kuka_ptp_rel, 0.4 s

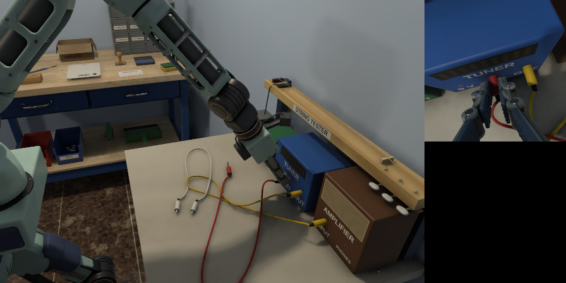R joints -8 39 -19 103 -115 -14 -62, 674 -54 882, 54 0 -84, -2 -100 -1, 13. Torso joints 322. Camera 302 -615 1390, 26 81 -53, 95 -31 1

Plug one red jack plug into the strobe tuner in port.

PTP_REL {A1 0.62, A2 -0.65, A3 0.89, A4 0.95, A5 0.56, A6 0.67, A7 -1.03}
GRIP(0.0)
